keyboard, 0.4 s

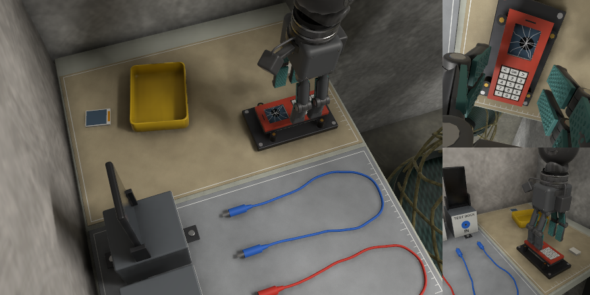R 120 578 422, 0 100 -1, -31 1 95, 64. Base. Camera 656, -1 87 49, 100 1 0

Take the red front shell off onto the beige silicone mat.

> a3 f26 s1
